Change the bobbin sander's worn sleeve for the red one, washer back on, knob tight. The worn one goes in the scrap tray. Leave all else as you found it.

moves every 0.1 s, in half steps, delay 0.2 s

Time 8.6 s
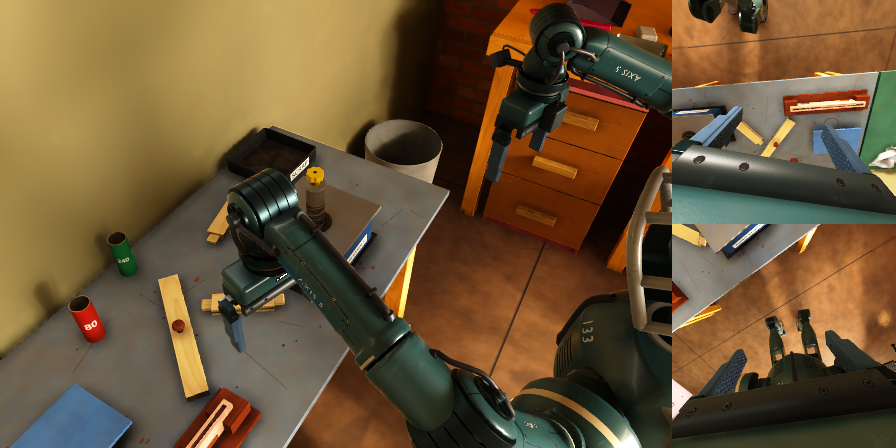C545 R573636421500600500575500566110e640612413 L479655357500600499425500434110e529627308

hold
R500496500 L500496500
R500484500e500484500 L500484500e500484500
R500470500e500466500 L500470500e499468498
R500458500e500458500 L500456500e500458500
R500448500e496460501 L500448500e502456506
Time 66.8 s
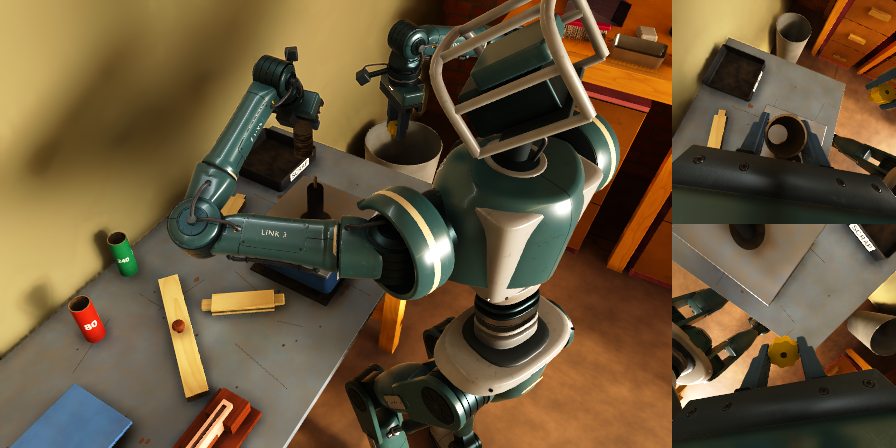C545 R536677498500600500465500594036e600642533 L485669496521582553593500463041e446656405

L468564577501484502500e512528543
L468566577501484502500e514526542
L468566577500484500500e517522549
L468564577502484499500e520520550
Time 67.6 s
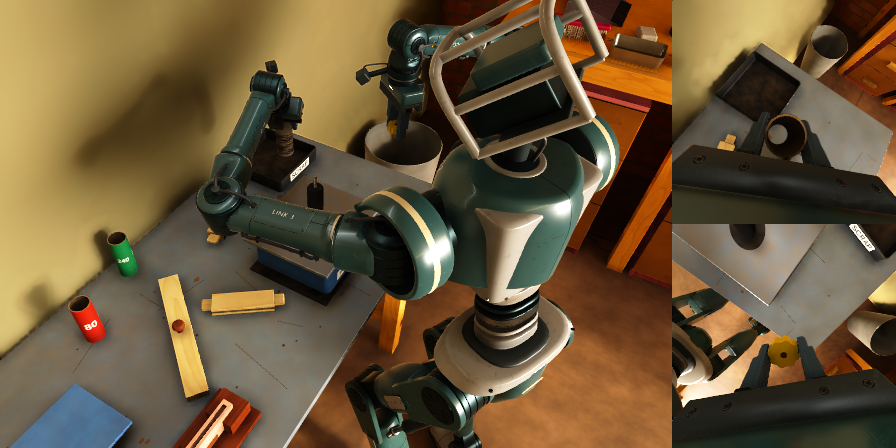C545 R536676498500600500465500594036e600642533 L472694529509582556599500485041e453665428

L470570572501484502500
L475580559501484502500
L480586545503484501500
L486576527503486501500
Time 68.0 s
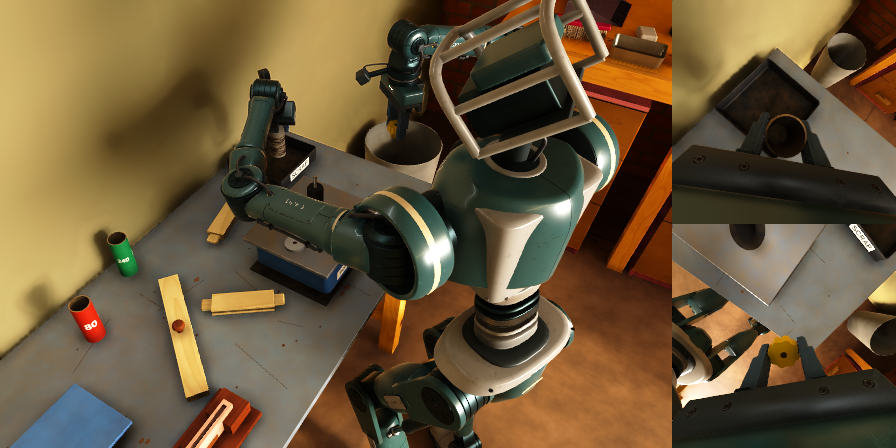C545 R536677498500600500465500594036e600642533 L465708545502583556600500497041e462670441

L494558510500490500500
L496532502
hold
hold
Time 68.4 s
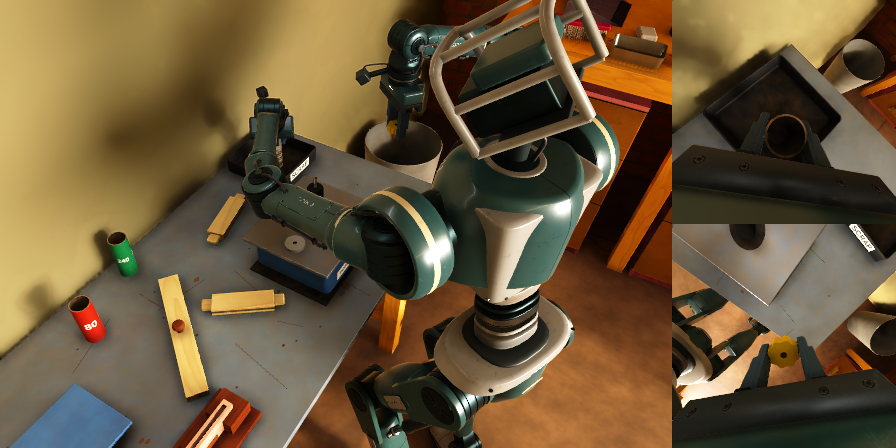C545 R536677498500600500465500594036e600642533 L462726554495582557600500508041e469676448

hold
L500508500
L500514500
L500518500
L497518499
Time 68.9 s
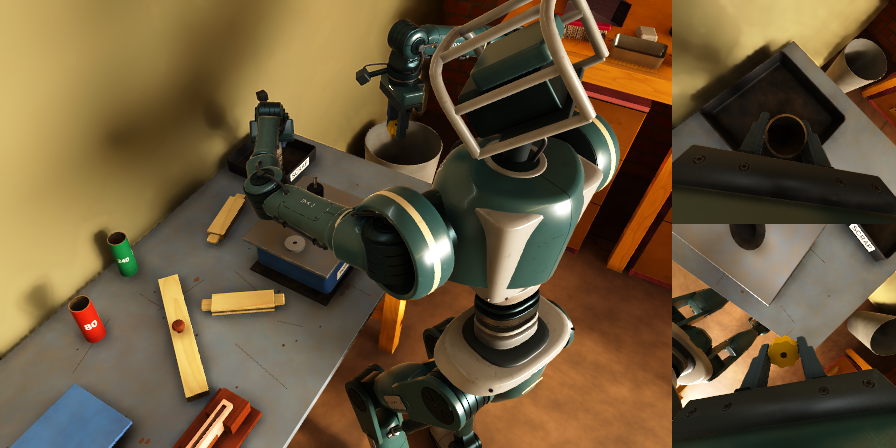C545 R536677498500600500465500594036e600642533 L462727554495582557600500509041e470677448

hold
hold
hold
L499516503500500500527
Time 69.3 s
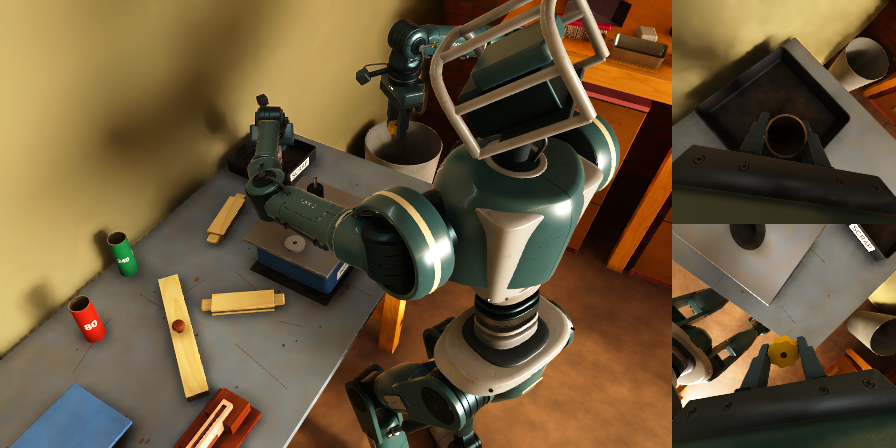C545 R536676498500600500465500594036e600642533 L461730554495582557600500509041e470678448

hold
hold
hold
hold
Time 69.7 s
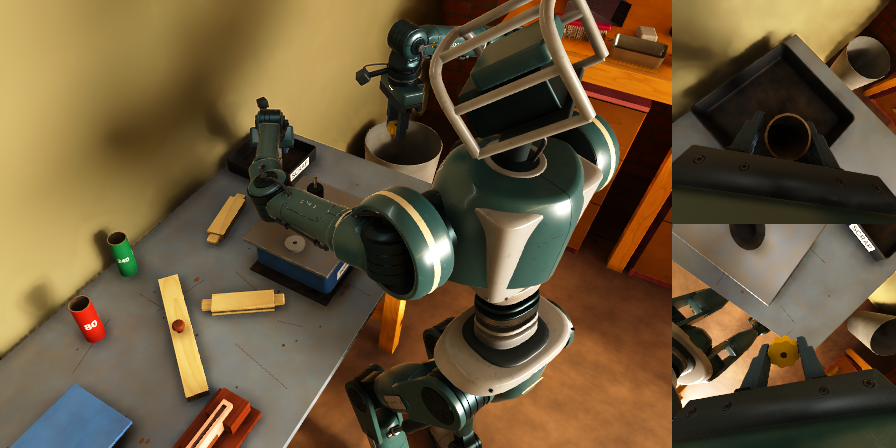C545 R536677498500600500465500594036e600642533 L461733554495582557600500509059e471679449

hold
L499486498500496500500
L499464498500492500500
L496436497500490500500
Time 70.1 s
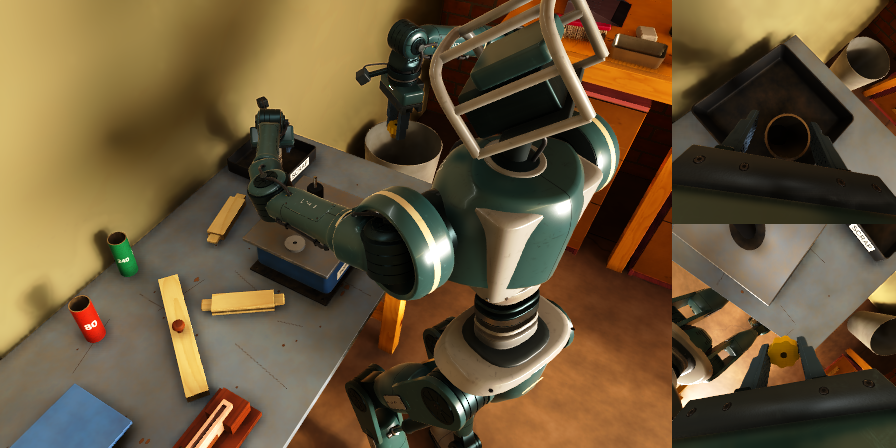C545 R536677498500600500465500594036e600642533 L461732554495582557600500508068e471679449

L493416490500484500500
L478422468500480500500
L457456439500480500500
L442486417500480500500
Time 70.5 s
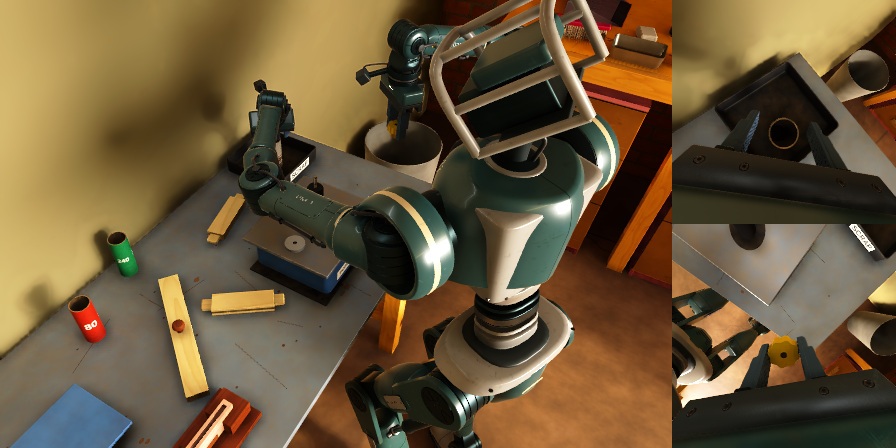C545 R536677498500600500465500594036e600642533 L460717552489582557598500519068e467673447

L439500410499482498500
L441500409499482498500
L441500409500482500500
L441502411500482500500
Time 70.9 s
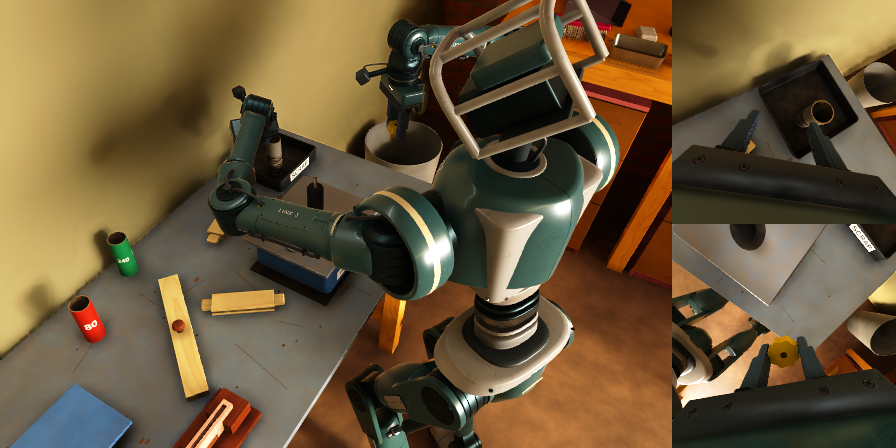C545 R536677498500600500465500594036e600642533 L447713534481582554594500534068e456671432

L440502411500482500500
L439500410498482501500
L441500409497482499500
L441500409499482498500e489486421
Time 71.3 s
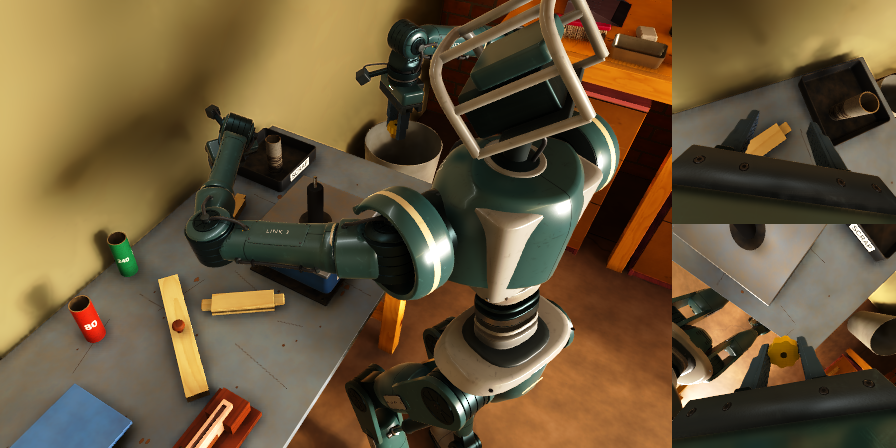C545 R536677498500600500465500594036e600642533 L434713514473582551588500547068e448671413

L439500410500482500500
L439500410500482500500
L441502411500482500500
L441502411500482500500
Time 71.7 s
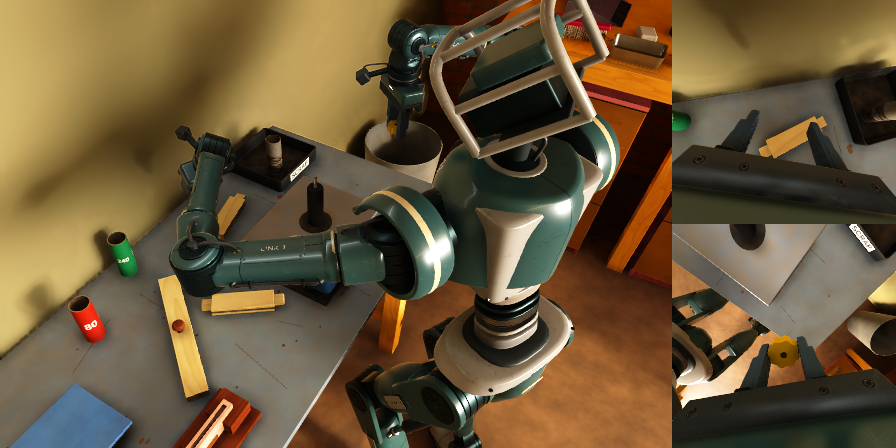C545 R536677498500600500465500594036e600642533 L421713493466582547581500559068e446669395

L441500409500482500500
L441500409500482500500
L441500409500482500500
L441500409500482500500
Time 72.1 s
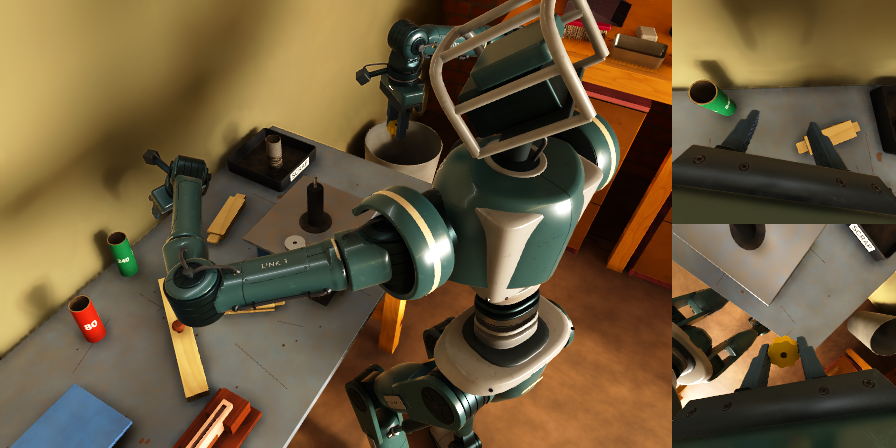C545 R536677498500600500465500594036e600642533 L408714473460582542572500569068e447666379

L441500409500480500500
L441500409498480501500
L441500409500482500500
L441500409500482500500
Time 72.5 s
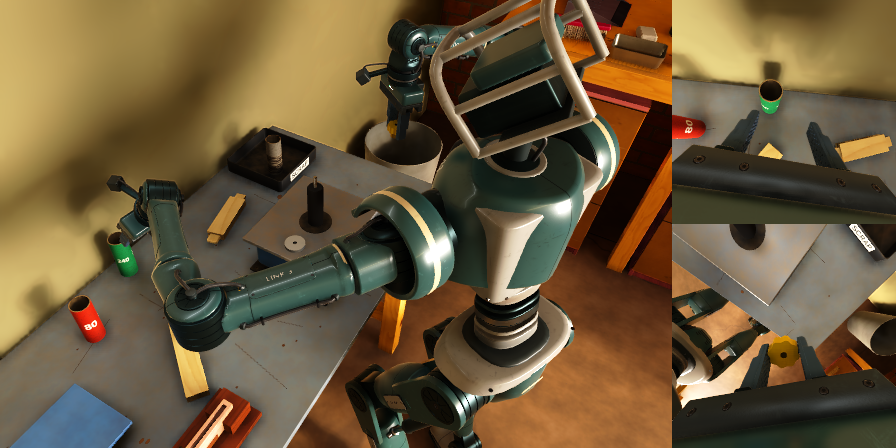C545 R536677498500600500465500594036e600642533 L394713453454582535561500579068e451663366

L440500407500482500500
L441500409500482500500
L442500408500482500500
L452508423500482500500
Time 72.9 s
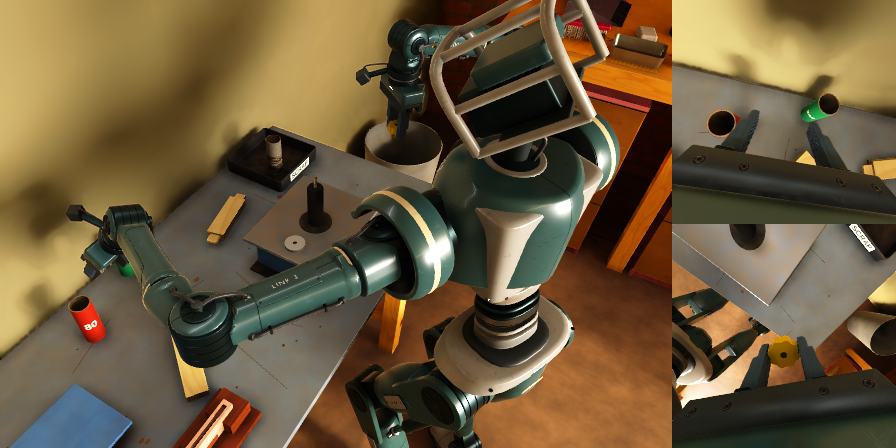C545 R536677498500600500465500594036e600642533 L381713432450582529550500587068e454660358

L468522451500486500500
L483524475498490501500
L494516492
hold
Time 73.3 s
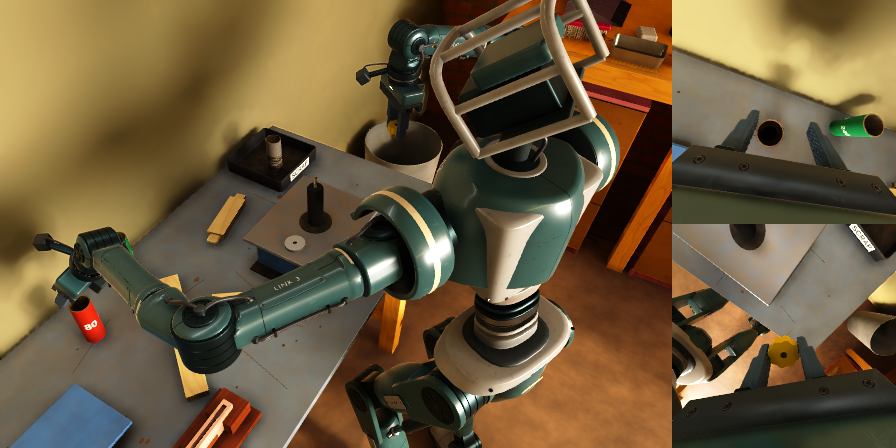C545 R536677498500600500465500594036e600642533 L372716418447582523539499592068e456659355

hold
L500500500
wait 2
L498512492
L497526484
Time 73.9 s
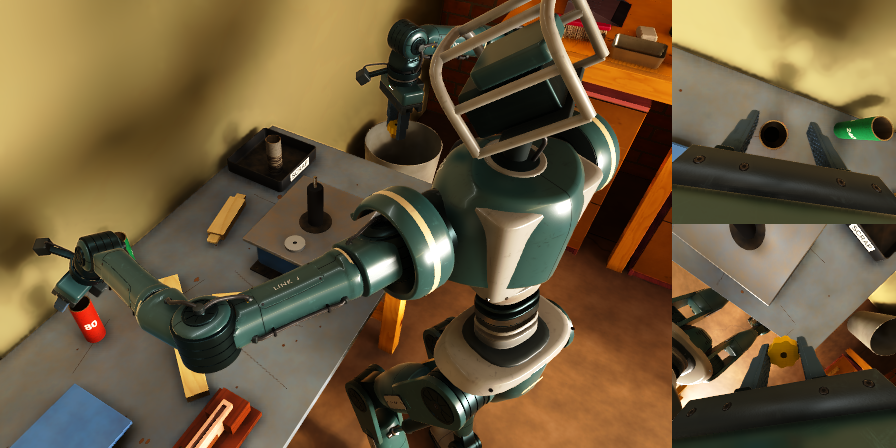C545 R536677498500600500465500594036e600642533 L371718417447582522538500593068e456659356

L496538487
L498546496
L500546500
L500538500
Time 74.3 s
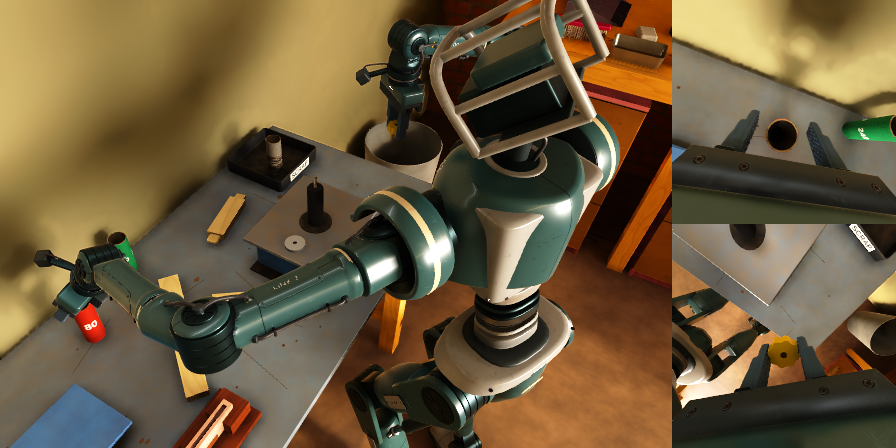C545 R536677498500600500465500594036e600642533 L371723415446582522538500593068e456660356

L500524500
L500510500
L500502500
hold
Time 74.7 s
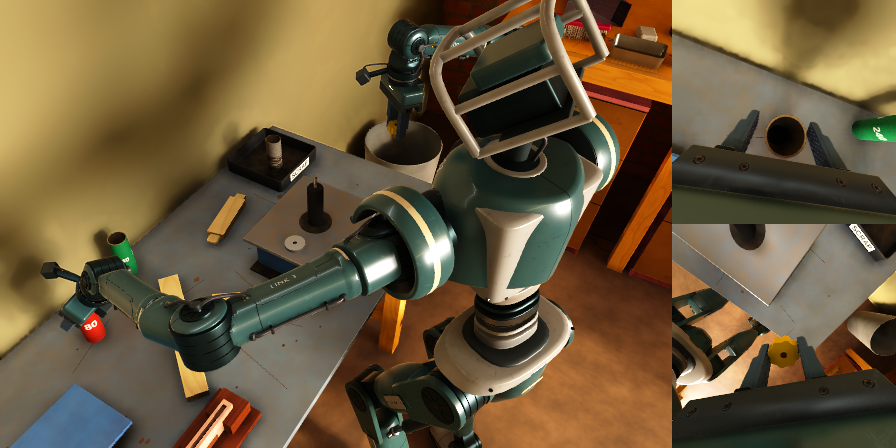C545 R536677498500600500465500594036e600642533 L371731415447582522538500593068e455661357

hold
L500500500500500500472
hold
hold
hold
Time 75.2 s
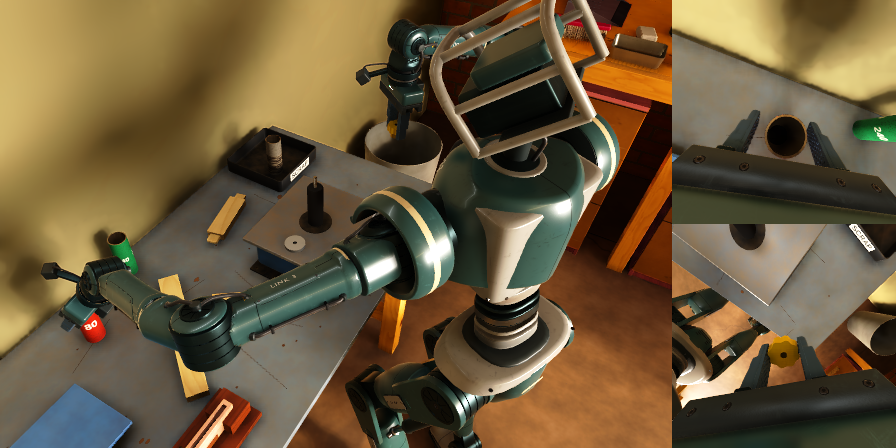C545 R536677498500600500465500594036e600642533 L371731415447582522538500593061e455661357

hold
hold
L501488502500504500500
L501464502500512500500
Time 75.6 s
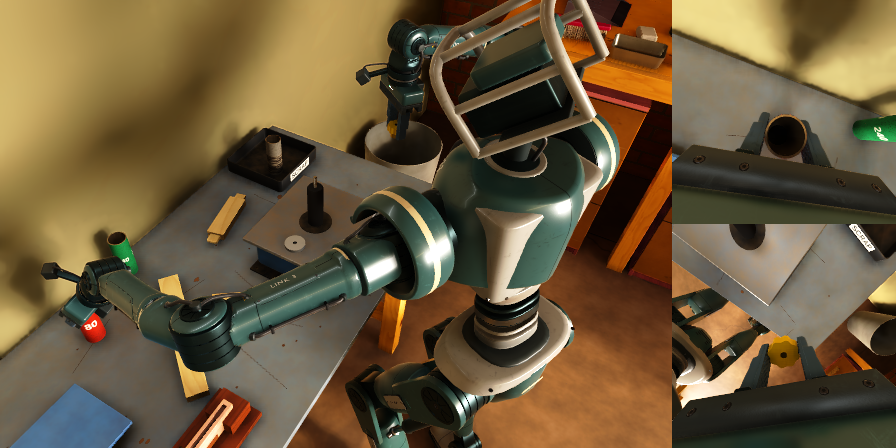C545 R536677498500600500465500594036e600642533 L371731415447582522538500593041e455662357

L510438506500520500500
L525420515500530500500
L548420526500534500500
L571436537500534500500e523482465
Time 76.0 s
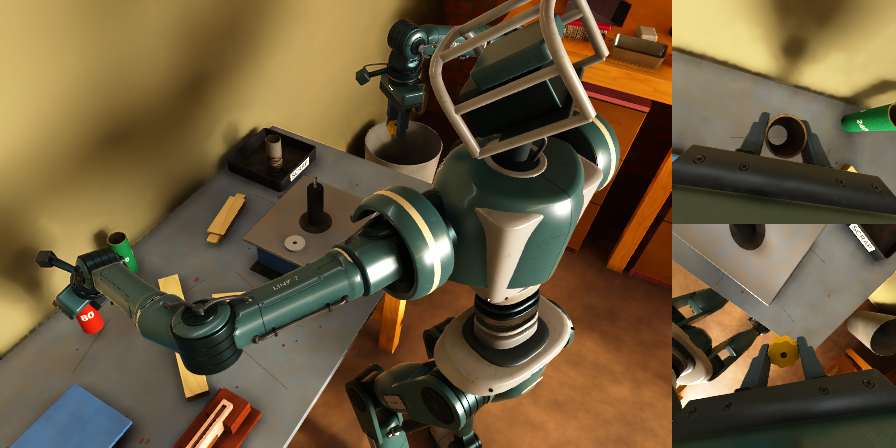C545 R536677498500600500465500594036e600642533 L372722416449582528548500588041e456659355

L584450546500534500500e522488467
L590454548500536500500e517492476
L590456550500534500500
L592458549499534498500
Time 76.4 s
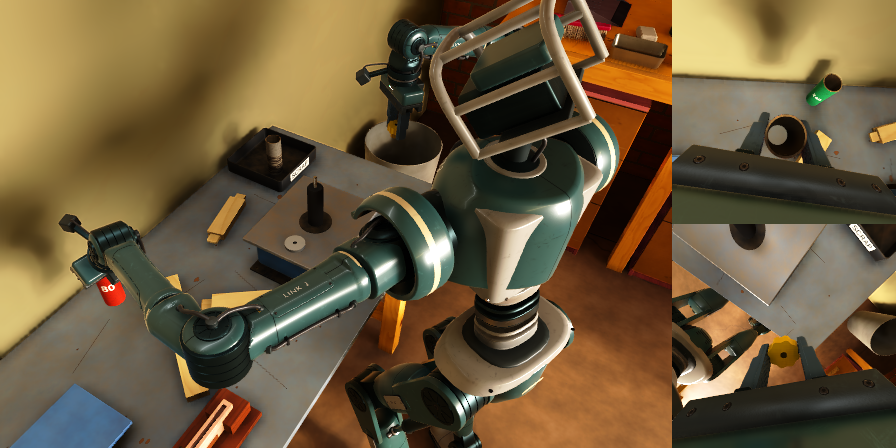C545 R536676498500600500465500594036e600642533 L388707425458581540570501572041e461655348

L592456549499534498500
L591456547502534499500
L591456547502534499500
L591456547499534498500
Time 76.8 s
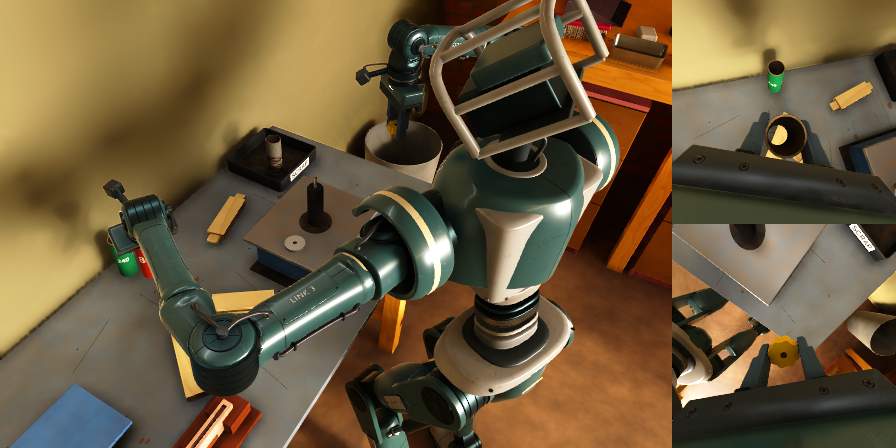C545 R536677498500600500465500594036e600642533 L409698435470582549586501551041e464653344

L592456549499534498500
L591456547500534500500
L593456546500534500500
L593456546500534500500
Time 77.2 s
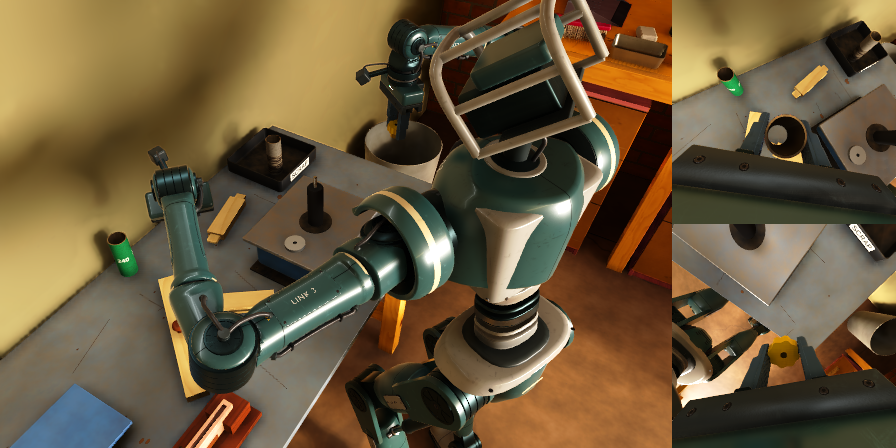C545 R536677498500600500465500594036e600642533 L429688446484582555596500527041e463653345

L591456545500534500500
L591454545501534497500
L592454544501534497500
L592456544500534500500e465506570
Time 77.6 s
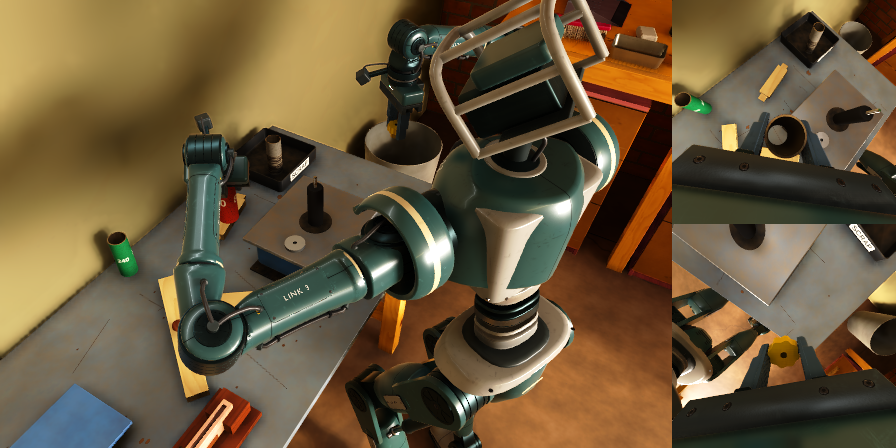C545 R536677498500600500465500594036e600642533 L447679455497582557600501505041e458655352

Re500500500 L592458544500534500500e466498576
L595462545500534500500e469494584
L597472544500534500500e474492590
L598486546500534500500
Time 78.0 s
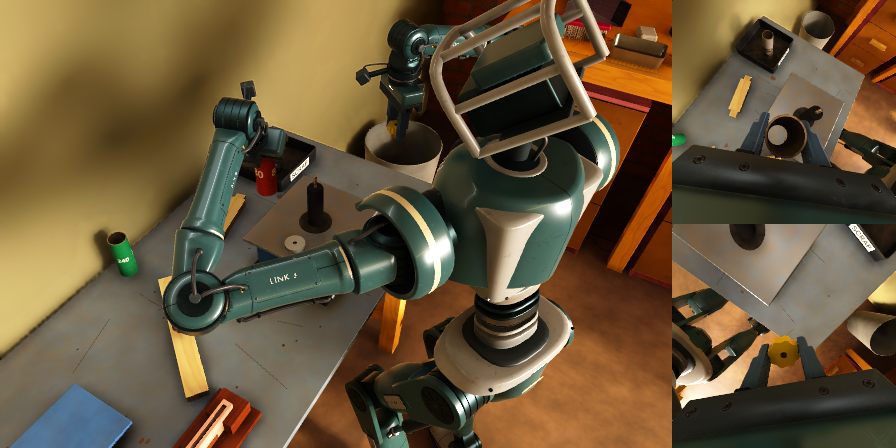C545 R536677498500600500465500594036e600642533 L468669464512582556598500479041e450657367

L584506542500530500500
L563528530501522497500
L537542518501512497500
L514544506
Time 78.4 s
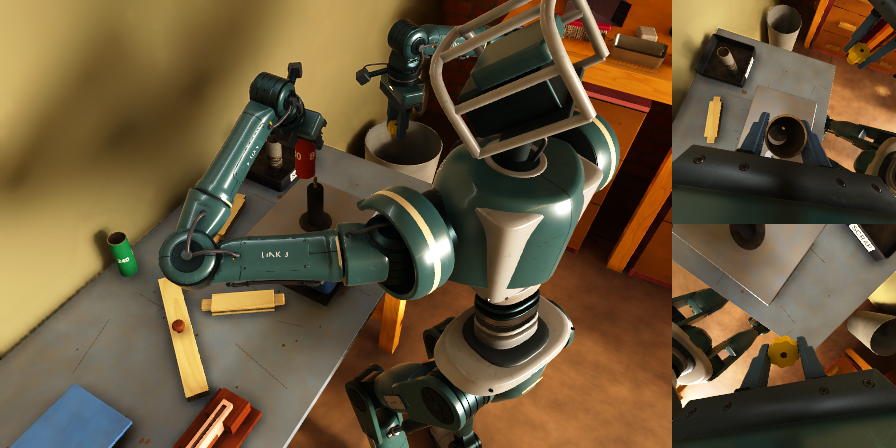C545 R536677498500600500465500594036e600642533 L490667475526582551588500453041e446656386

L503534501500502500500
L500518500
L498506501
hold
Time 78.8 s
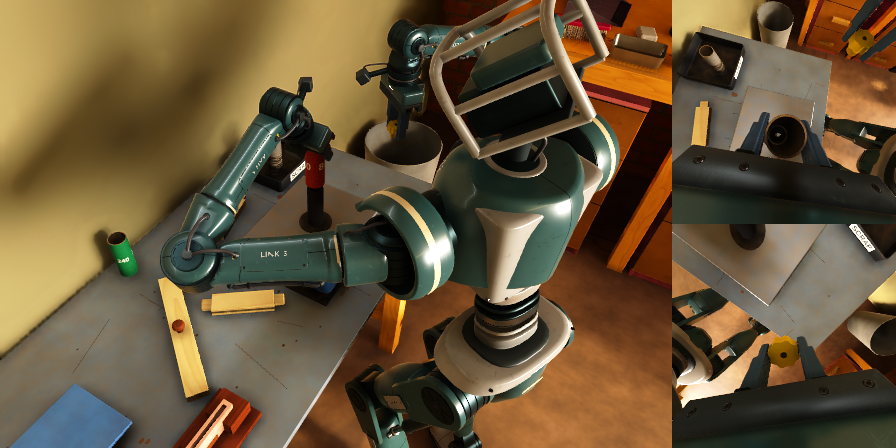C545 R536677498500600500465500594036e600642533 L493675476529582549586500450041e445659388

hold
L500500500
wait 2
L501510497
L501520497503500501500
L499526498
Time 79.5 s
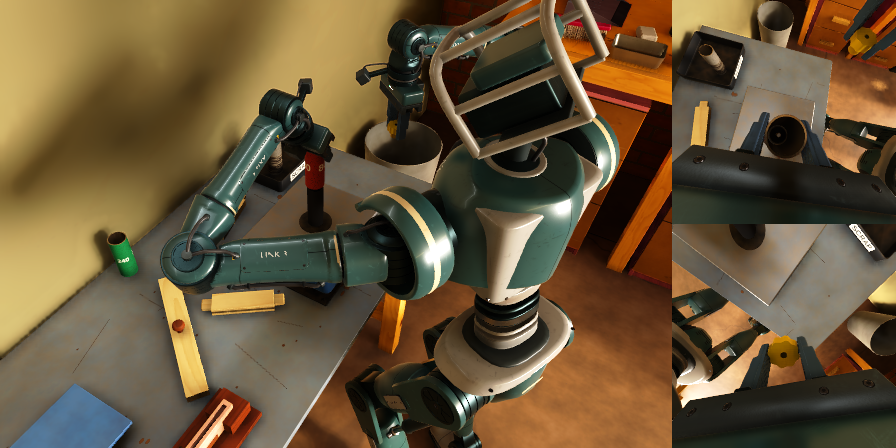C545 R536677498500600500465500594036e600642533 L493675477529582550586500450041e445659388

L500526500500500500514
L500516500
L500508500
hold
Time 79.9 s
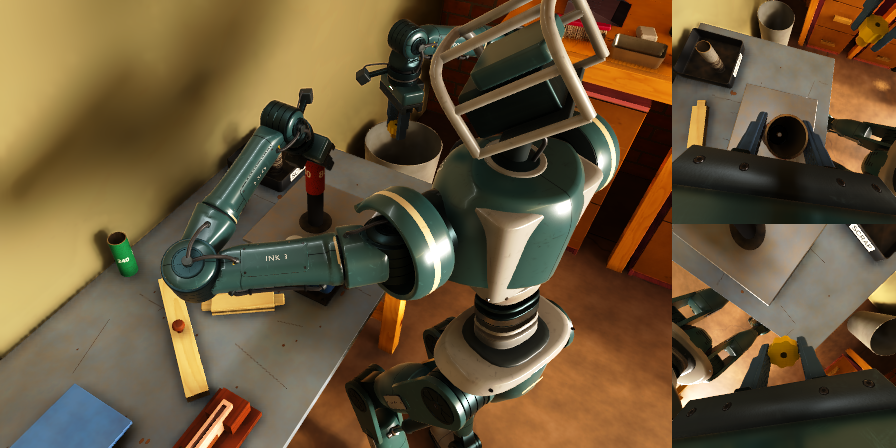C545 R536677498500600500465500594036e600642533 L494681476529581550586501450051e446661385

L500496500
L499482498493500503500
L498466496486500509500
L497450495479500512500
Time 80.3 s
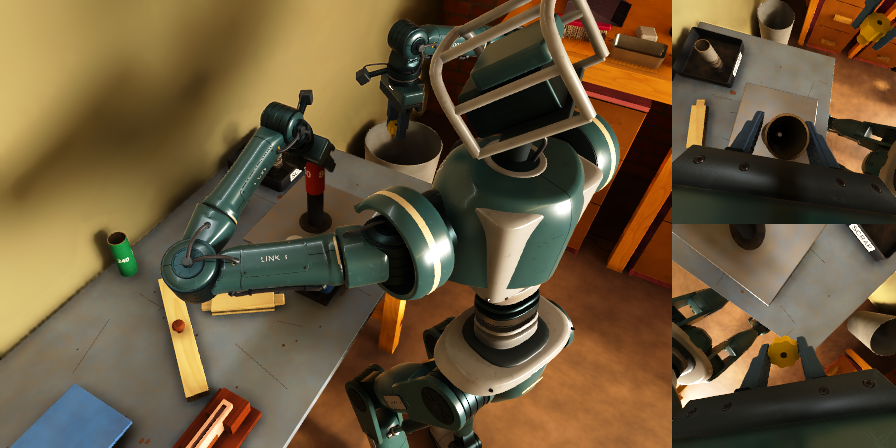C545 R536677498500600500465500594036e600642533 L493681476529581550586501450055e446661385

L497442493474500515500
L497446495477500513500
L498458496483498510500
L498478496489498505500
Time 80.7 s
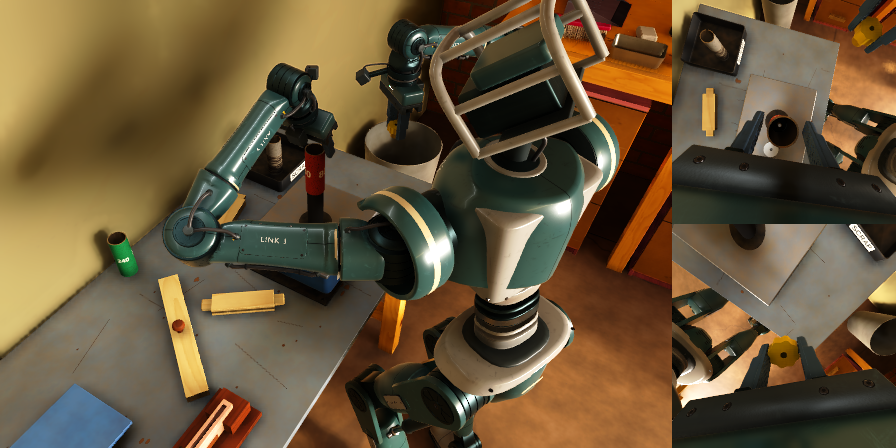C545 R536677498500600500465500594036e600642533 L493671475521590538586501450055e445655397

L499494498496500502500
hold
L500500500500500500474
hold
hold
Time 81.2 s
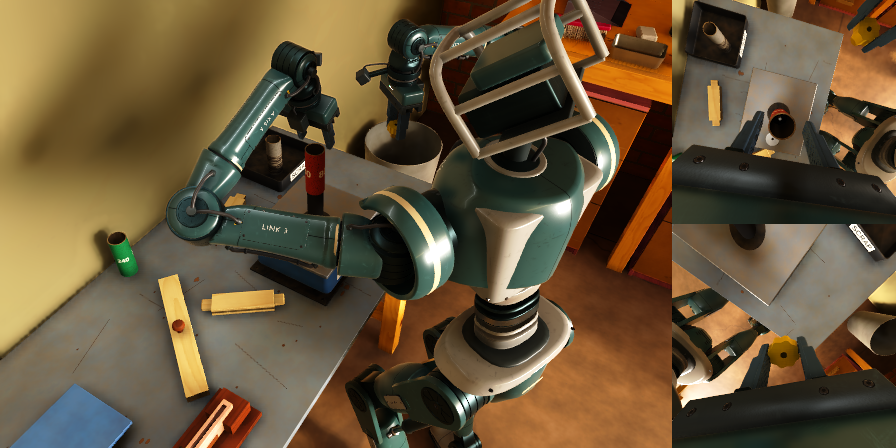C545 R536677498500600500465500594036e600642533 L492665474517594530587501450055e446650404

hold
hold
hold
hold
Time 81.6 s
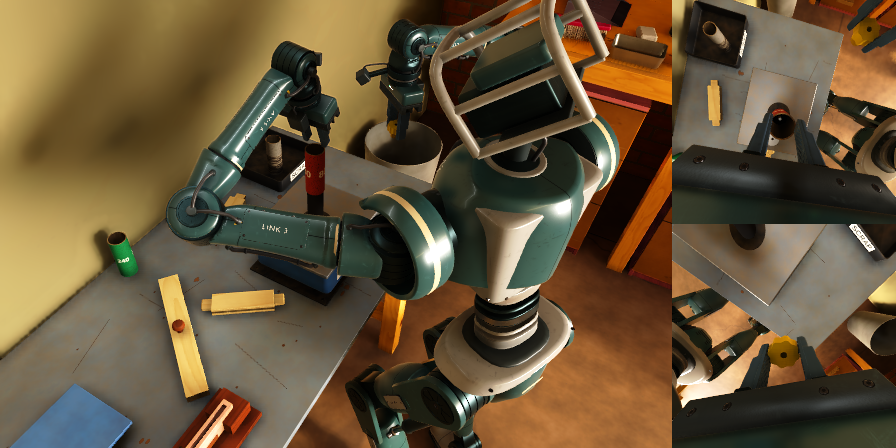C545 R536677498500600500465500594036e600642533 L492665474517594530587500450031e446650404

hold
L500512500
L499526498
L500532500
L500534500e498510486
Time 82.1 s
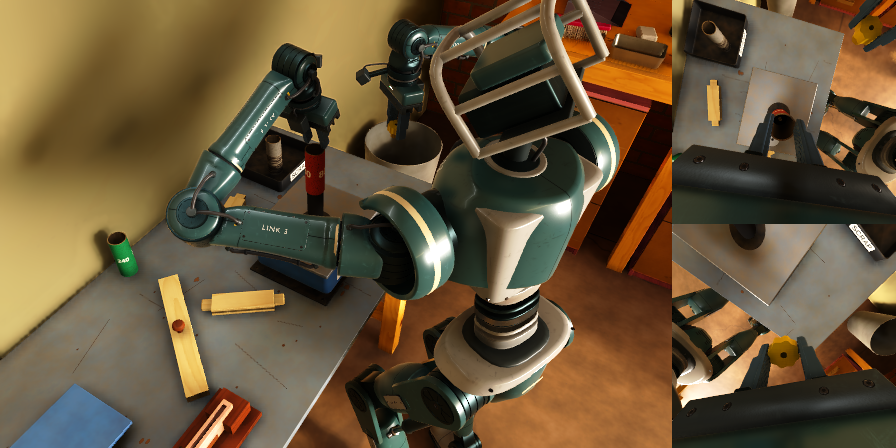C545 R536677498500600500465500594036e600642533 L492667474517594530587500450029e446650404

L500552500
L498568501
L499576503
L498578501
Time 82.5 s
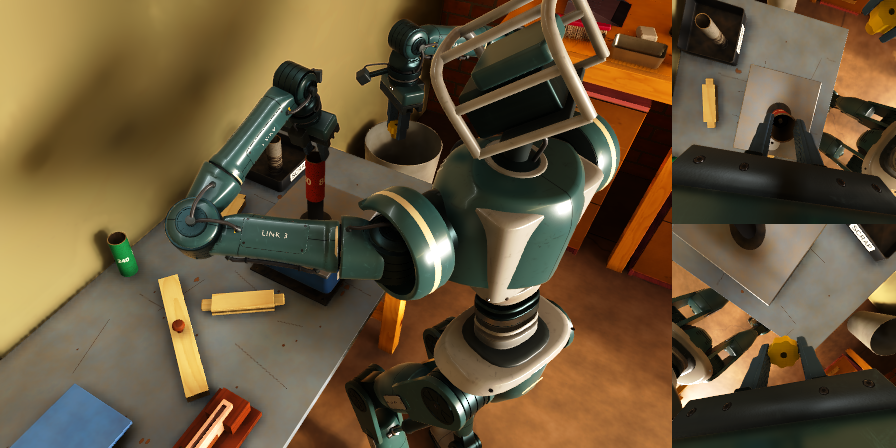C545 R536677498500600500465500594036e600642533 L492674474517594530587501450029e445653401

L500572500
L500564500
L498552501
L498538501
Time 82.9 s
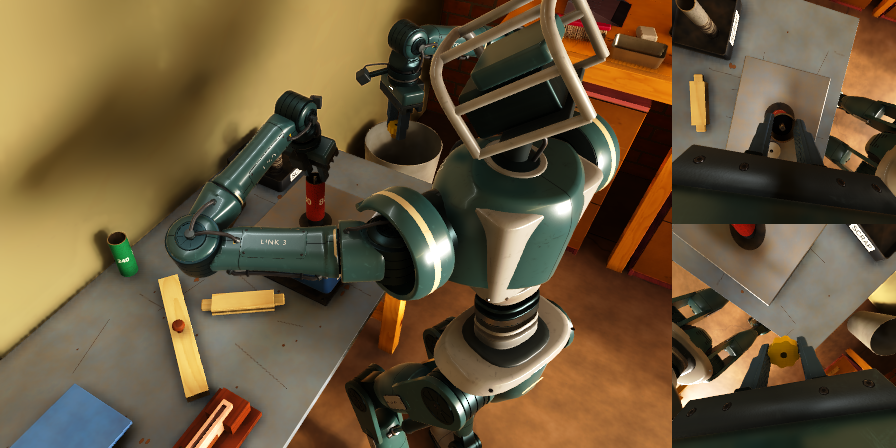C545 R536677498500600500465500594036e600642533 L492690474517594530587501450029e445660397

L500524500
hold
hold
hold
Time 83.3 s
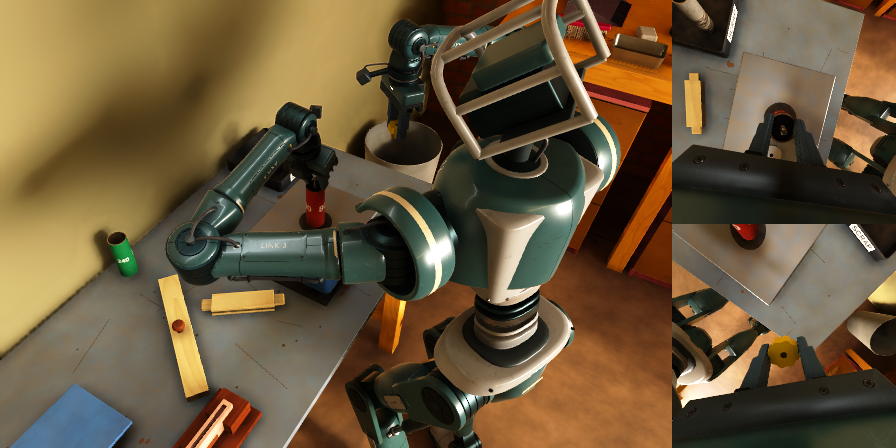C545 R536676498499600500465500594036e600642533 L492694474517594531587501450029e445662396

L500524500
L500526500
hold
L500526500
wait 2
L499502498496500500535
L495482489
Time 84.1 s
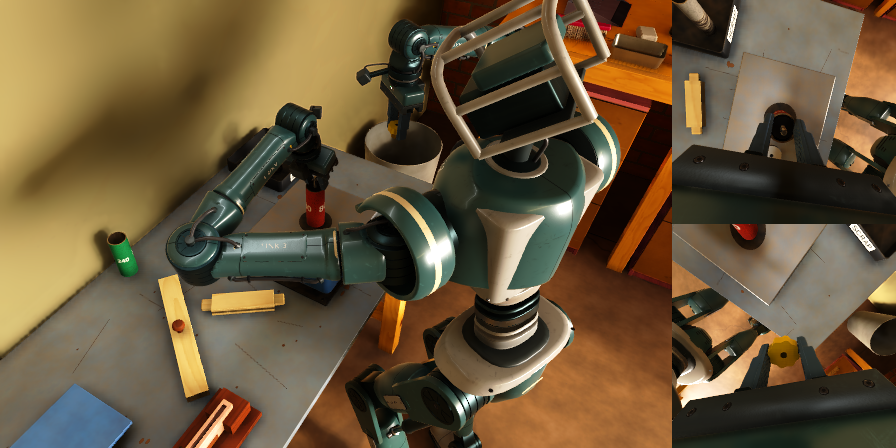C545 R536676498499600500465500594036e600642533 L492694474517594531587501450029e445662396

L475484457
L456500422
L451526417
L459544433
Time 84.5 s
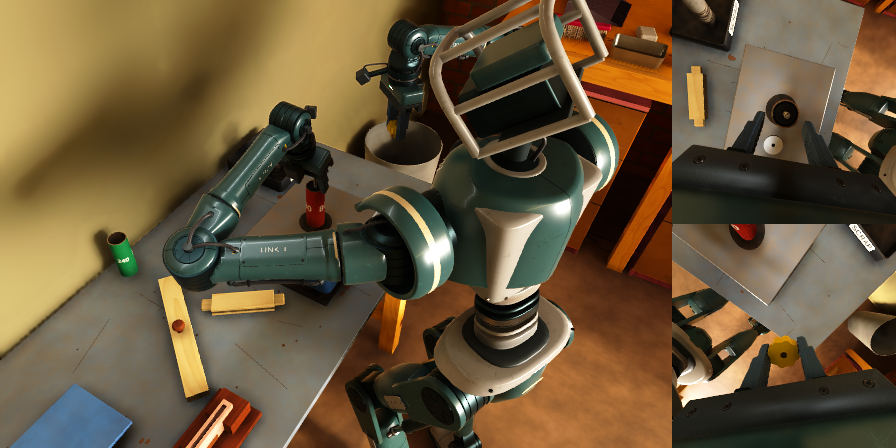C545 R536677499500600500465500594036e600642533 L489692468517594529587500450057e445661391

L476562460500502500500
L490574483
L496568495
L497552499
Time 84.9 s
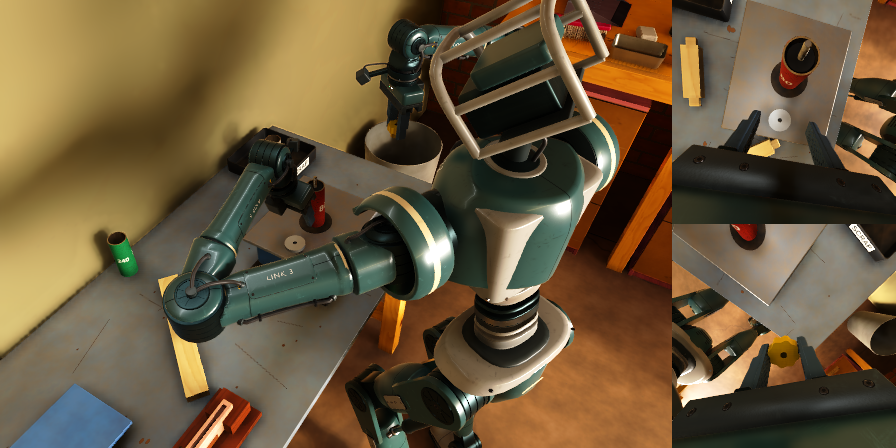C545 R536676498500600500465500594036e600642533 L481701456517594530586500450064e450661369

L500532500
L500514500
hold
hold
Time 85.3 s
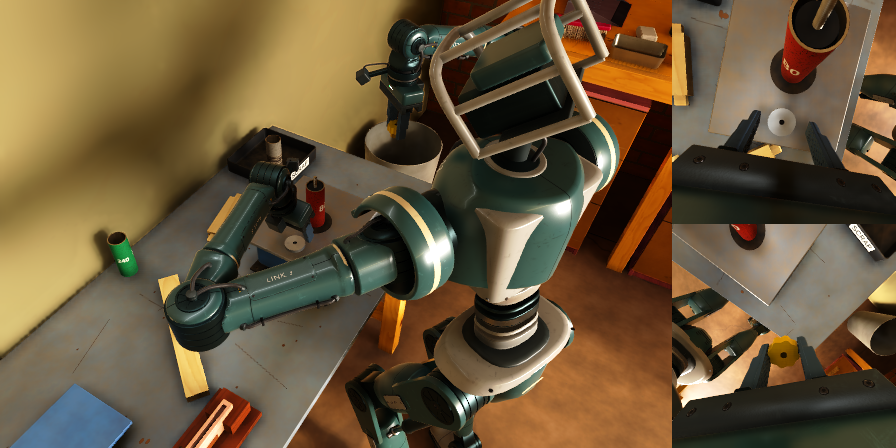C545 R536676498500600500465500594036e600642533 L481713455517594530586500449064e450663366

hold
L501518502
L501534502
L500534500
L500526500
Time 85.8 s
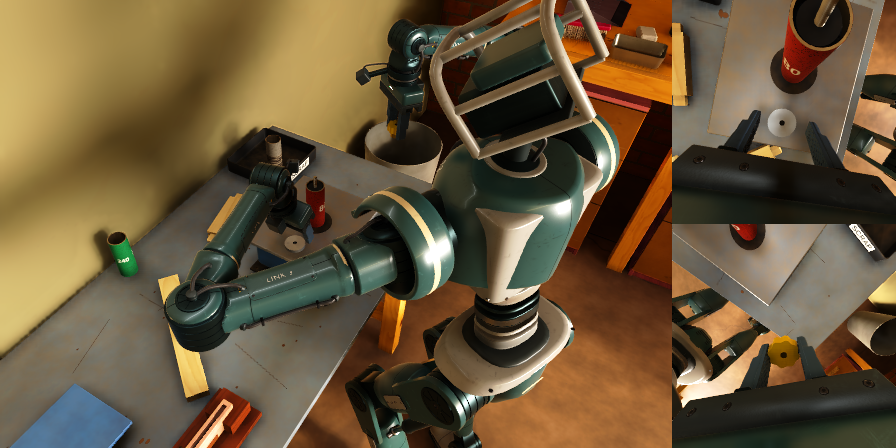C545 R536676498500600500465500594036e600642533 L481713455517594530586500449064e450664367

L500516500
L498508501
hold
hold
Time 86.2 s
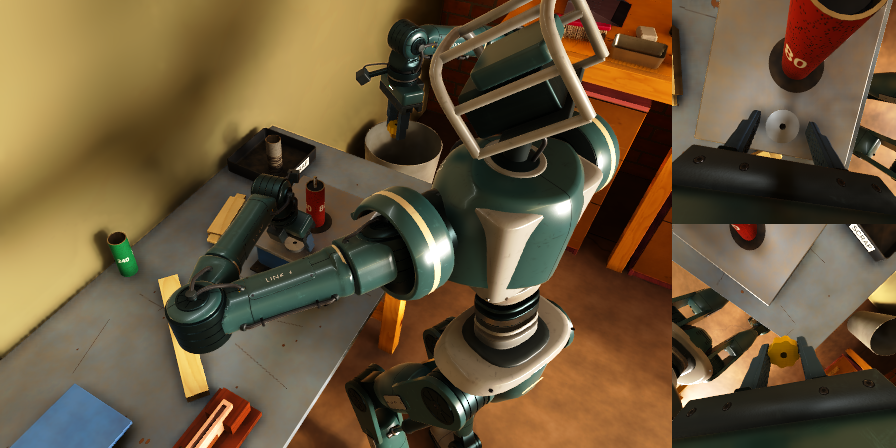C545 R536676498500600500465500594036e600642533 L481720455517594530586500449064e451665367

hold
L502500499499500498460
L502500499499500498460
L500500500500500500460
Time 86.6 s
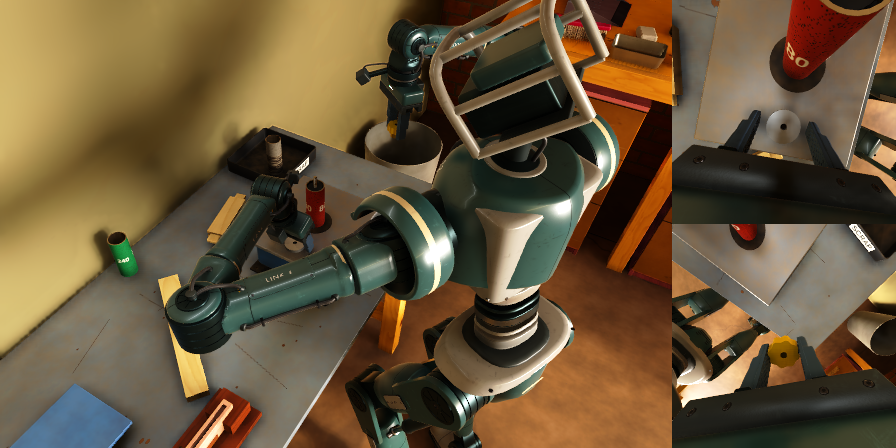C545 R536677498500600500465500594036e600642533 L481721455517594530586500449064e451665367

L500500500500500500460
L500500500500500500490
L500500500500500500490
L500486500500500500490
L500462500
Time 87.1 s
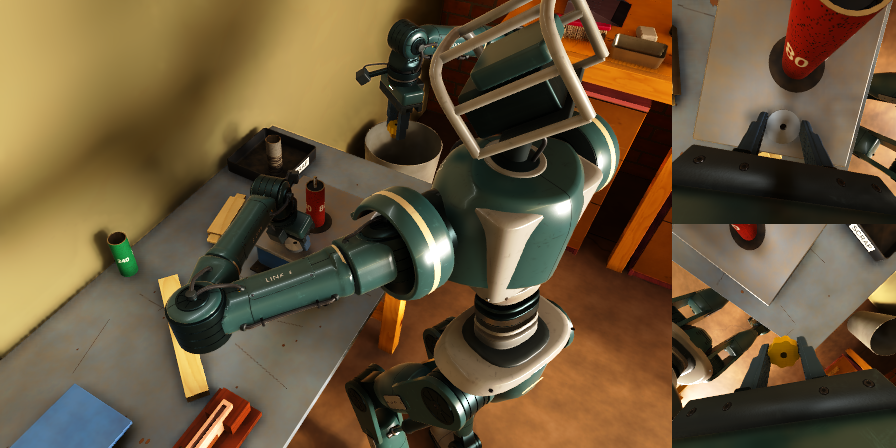C545 R536677498500600500465500594036e600642533 L481721455518594529586499449045e451665367

L500434500
L500408500e495478504
L501392502e493476512
L502390504e490478525
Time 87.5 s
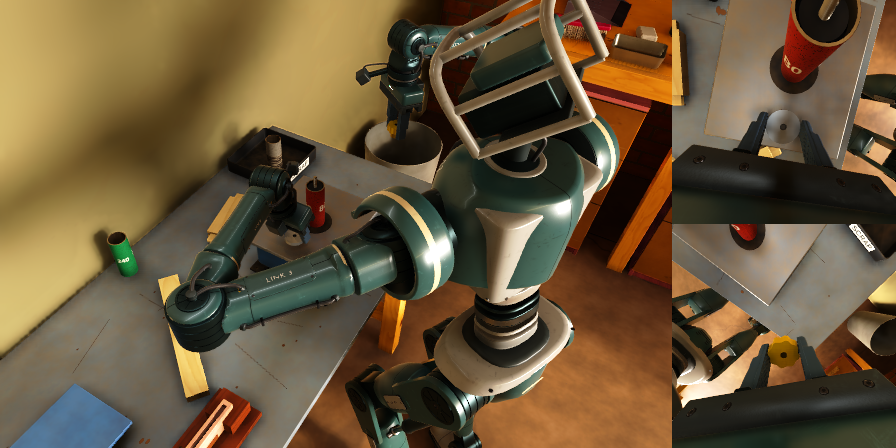C545 R536677498500600500465500594036e600642533 L481712455518594530586500449045e450663367

L511402519
L527420547
L540448569
L546478578
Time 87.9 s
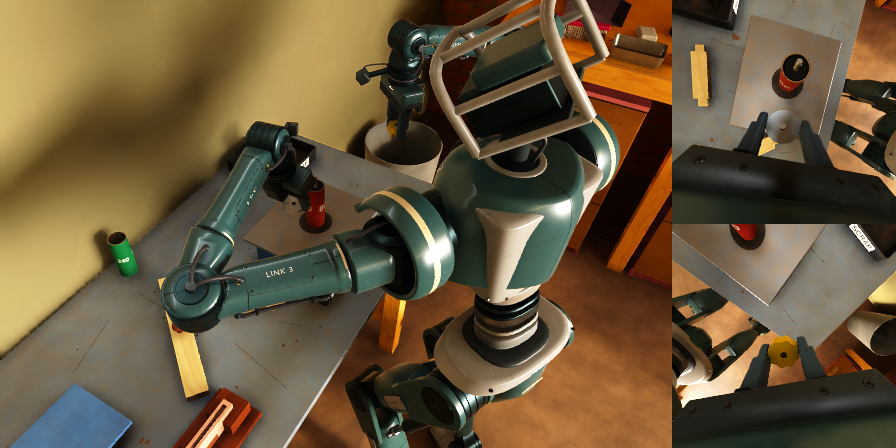C545 R536677498500600500465500594036e600642533 L482689457518594529586500450045e448659373

L539504563
L523520538
L508522516
hold
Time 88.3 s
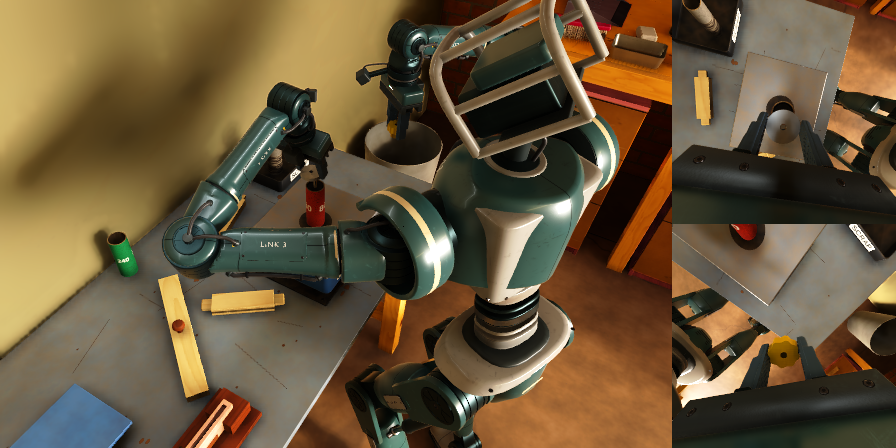C545 R536677498500600500465500594036e600642533 L491683472517594529586499449045e445658396

hold
hold
hold
hold
hold
